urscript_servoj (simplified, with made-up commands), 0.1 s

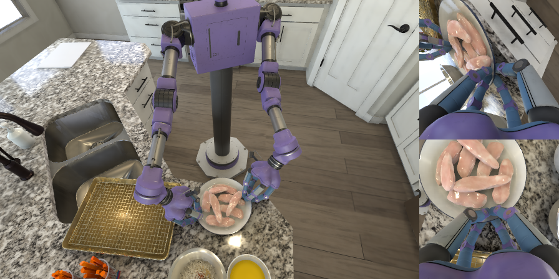R joints 66 18 23 74 -108 71, 806 -357 33, 18 50 -85, 62 -72 -29, 6, tips 0 -6 179, 11 2 180, -2 19 178, -24 2 177. L joints 56 -19 38 50 -85 0, 798 -136 37, 23 -63 -74, -75 37 -55, 12, tips 0 25 178, 7 4 181, -3 -6 181, -22 2 179. Camera 1103 -339 892, -60 12 -79, 27 96 -6
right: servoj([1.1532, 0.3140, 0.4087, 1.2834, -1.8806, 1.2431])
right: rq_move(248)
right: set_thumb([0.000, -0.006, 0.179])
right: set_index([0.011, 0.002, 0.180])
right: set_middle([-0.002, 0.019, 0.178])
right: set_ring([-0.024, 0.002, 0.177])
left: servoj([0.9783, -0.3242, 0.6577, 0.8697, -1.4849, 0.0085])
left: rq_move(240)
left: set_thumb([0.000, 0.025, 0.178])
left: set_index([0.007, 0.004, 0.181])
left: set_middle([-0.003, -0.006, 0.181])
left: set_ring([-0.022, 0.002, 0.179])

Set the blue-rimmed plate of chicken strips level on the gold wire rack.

right: servoj([1.1518, 0.3147, 0.4369, 1.2980, -1.9086, 1.2419])
right: rq_move(255)
right: set_thumb([0.000, 0.004, 0.173])
right: set_index([-0.007, 0.000, 0.169])
right: set_middle([0.000, 0.006, 0.171])
right: set_ring([-0.015, -0.001, 0.173])
left: servoj([0.9787, -0.3265, 0.6806, 0.8803, -1.5115, -0.0033])
left: rq_move(255)
left: set_thumb([0.000, 0.017, 0.174])
left: set_index([-0.013, 0.000, 0.170])
left: set_middle([0.000, 0.013, 0.171])
left: set_ring([-0.007, 0.000, 0.171])
